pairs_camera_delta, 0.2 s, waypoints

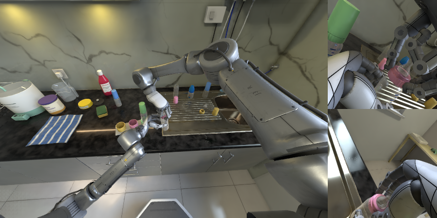R -1 33 614, 9 71 70, 69 47 -56, 30, tips 15 27 134, 26 73 135, 7 72 135, -11 47 60. L 2 73 653, 93 7 37, 23 68 -70, 33, tips 15 -26 134, 25 -74 135, 7 -77 135, -11 -75 131. Camera 1466, 0 -71 -70

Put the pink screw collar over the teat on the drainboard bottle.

R: position x=+1 y=+2 z=+2 rotation rx=+1.4 ry=+20.3 rz=+20.0 grip=-15 thumb thumb_x=+3 thumb_y=+42 thumb_z=-18 index index_x=-3 index_y=-21 index_z=-7 middle middle_x=-2 middle_y=-20 middle_z=-9 ring ring_x=+0 ring_y=-1 ring_z=+0 | L: position x=+0 y=+0 z=-1 rotation rx=-0.1 ry=-0.1 rz=+0.0 grip=-15 thumb thumb_x=+0 thumb_y=-40 thumb_z=-16 index index_x=-3 index_y=+24 index_z=-8 middle middle_x=-1 middle_y=+10 middle_z=-3 ring ring_x=+0 ring_y=+6 ring_z=-1
